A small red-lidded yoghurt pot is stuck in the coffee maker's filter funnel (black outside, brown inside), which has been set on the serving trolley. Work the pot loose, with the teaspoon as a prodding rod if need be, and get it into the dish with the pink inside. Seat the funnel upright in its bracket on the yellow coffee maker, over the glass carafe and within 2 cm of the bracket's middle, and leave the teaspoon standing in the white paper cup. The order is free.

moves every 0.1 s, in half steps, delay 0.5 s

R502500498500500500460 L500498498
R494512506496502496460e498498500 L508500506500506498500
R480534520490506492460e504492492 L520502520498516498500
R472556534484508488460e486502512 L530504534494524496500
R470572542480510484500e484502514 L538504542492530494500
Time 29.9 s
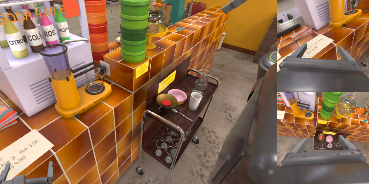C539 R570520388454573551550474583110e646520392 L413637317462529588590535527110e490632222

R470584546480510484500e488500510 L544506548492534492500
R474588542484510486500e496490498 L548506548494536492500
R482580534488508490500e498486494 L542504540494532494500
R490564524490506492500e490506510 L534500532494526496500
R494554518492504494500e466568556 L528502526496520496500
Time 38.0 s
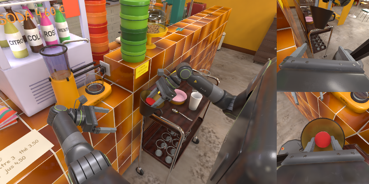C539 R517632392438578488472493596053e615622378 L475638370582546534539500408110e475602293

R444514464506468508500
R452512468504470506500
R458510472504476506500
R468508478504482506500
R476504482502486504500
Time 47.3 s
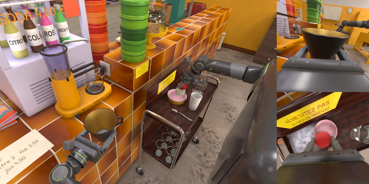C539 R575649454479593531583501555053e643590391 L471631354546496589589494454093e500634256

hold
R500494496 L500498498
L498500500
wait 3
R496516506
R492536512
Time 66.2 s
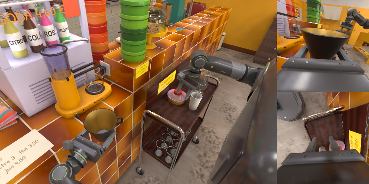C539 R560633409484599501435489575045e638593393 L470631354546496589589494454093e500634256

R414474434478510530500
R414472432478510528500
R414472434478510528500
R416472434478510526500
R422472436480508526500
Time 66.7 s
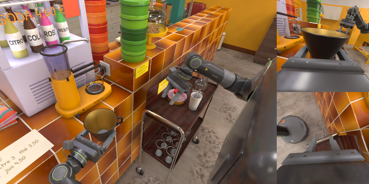C539 R537627393458589483444490583045e625607390 L470631354546496589589494454093e500634257

R434476444484508522500
R444480452486508518500
R458484462488506514500
R470488472492504512500
R484492486
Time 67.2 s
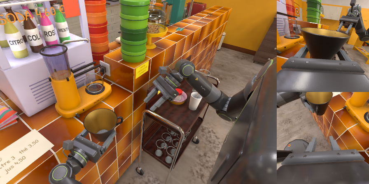C539 R513620375435570471455495589045e605625376 L470631354546496589589494454093e500634257

R496496494498500502500
hold
hold
hold
hold
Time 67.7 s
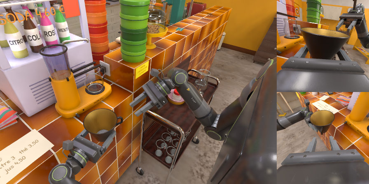C539 R498615363423554468461500592045e591634359 L470631354546496589589494454093e500634257

R502500500
hold
hold
hold
R486510488502504500500
R470520478502508500500
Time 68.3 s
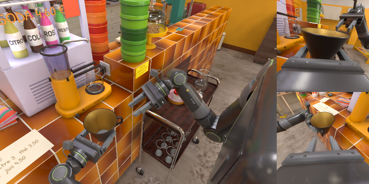C539 R498615363422553467461500592045e590634358 L470631354546496589589494454093e500634257

R462524474502510498500
R464524476502508498500
R468522482
R472518488500502500460
R476516492500502500460
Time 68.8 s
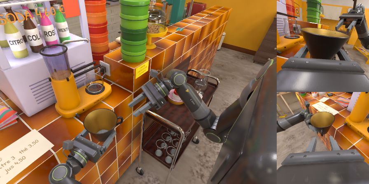C539 R496616362422554468462500593045e588635356 L470631354546496589589494454093e500634257

R482512492500500500460
R490506494500500500460
hold
hold
hold
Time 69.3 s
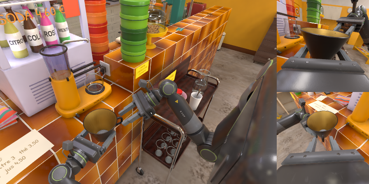C539 R487623357421554473467499595045e577637338 L470631354546496589589494454093e500634257

hold
hold
hold
hold
R504498500
hold
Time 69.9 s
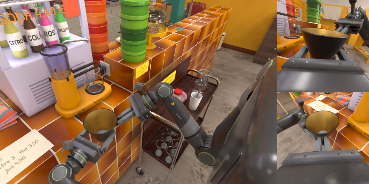C539 R484625356420554473468499595008e575637335 L470631354546496589589494454093e500634257

hold
hold
R502498500 L500498498500500500517
hold
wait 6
L498500488
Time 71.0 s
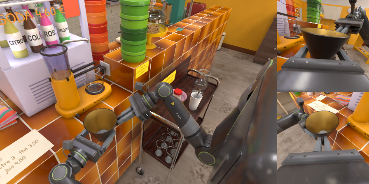C539 R484625356421554473468500595008e575637335 L470631354546496589589494454097e500634257

L488500468
R500490512500504502500 L478500452
R498472536500512502500 L472500444
R496454560500520502500 L474500446
R496442580500526502500 L478502454
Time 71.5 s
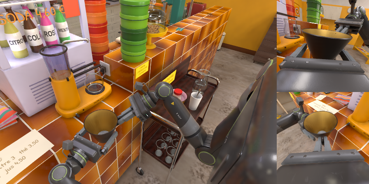C539 R484625357421555473468499595008e575637335 L470631354546496589589494454110e500634257

R496436590500528502500 L482500462
R496434592500530502500 L488500470
R496434592500530502500 L492500478
R496436590500530502500 L498498490
R496438588500530502500
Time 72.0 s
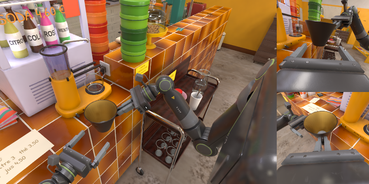C539 R483616369417554485481499598008e575635349 L463632340546496589589494454110e495634245

R496438586500528502500
R498444578500526502500
R500452566500522502500
R500460550500518502500
R500468538500514500500
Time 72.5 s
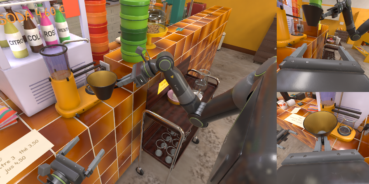C539 R481600392416554506507500600008e574627371 L461632335546496589589494454110e493634241

R500480524500508500500
hold
R502496500502500502500
hold
hold
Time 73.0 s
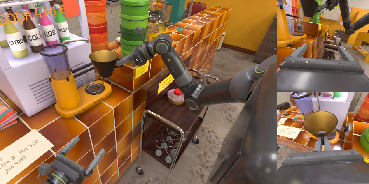C539 R480588411419553523528501596008e571615387 L461632335546496589589494454110e493634241

hold
hold
R500498496
hold
R502498496
hold
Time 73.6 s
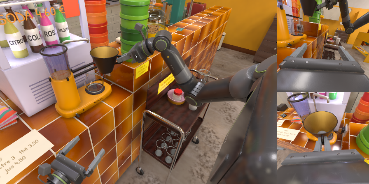C539 R480586414419553525530500595008e571613390 L461632335546496589589494454110e493634241

hold
R482498516
R462500534502500500500
R450500544
R448500548502498500500
R452498544
R456498536
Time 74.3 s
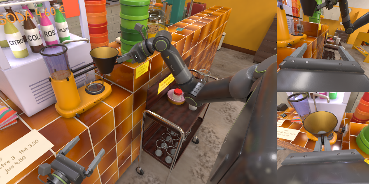C539 R480586413419553525530500596008e571613389 L461632335546496589589494454110e493634241

R460498530
R464500526
R476508516
R490514506502500500527
R500510502
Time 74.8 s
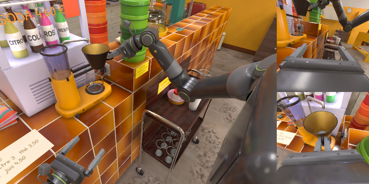C539 R467587425419554524528499596008e562607391 L461632335546496589589494454110e493634241

R502502500
R502498498
hold
hold
hold
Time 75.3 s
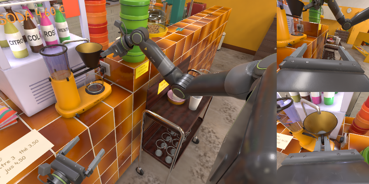C539 R459590431419554525528499596008e556604391 L461632335546496589589494454110e493634241

hold
R526482490500500500535
R552466482
R570454478
R576450476
R570452476
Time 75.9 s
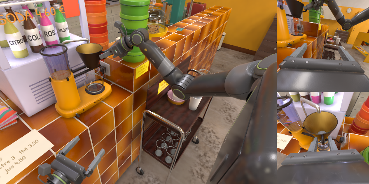C539 R459590432419553525528498596035e556604391 L461632335546496589589494454110e493634241

R558462480
R544470484
R532476488
R518486492
hold
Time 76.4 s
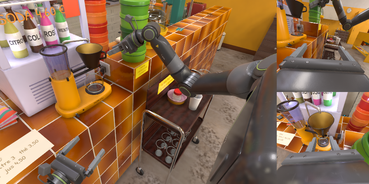C539 R472581427419553525529498596052e565603396 L461632335546496589589494454110e493634241

hold
hold
hold
hold
hold
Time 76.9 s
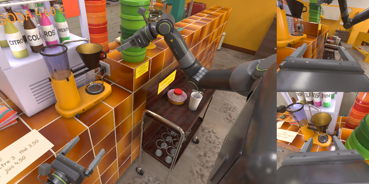C539 R483574424419553525529498596070e575600402 L461632335546496589589494454110e493634241

hold
hold
hold
hold
hold
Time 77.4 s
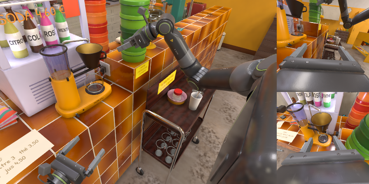C539 R483574424419553525528498596070e575600402 L461632335546496589589494454110e493634241

hold
hold
hold
hold
hold
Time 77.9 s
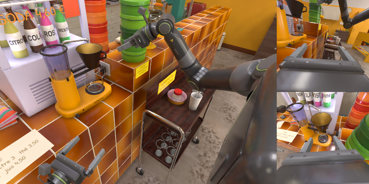C539 R483574424419553525528498596070e575600402 L461632335546496589589494454110e493634241

done
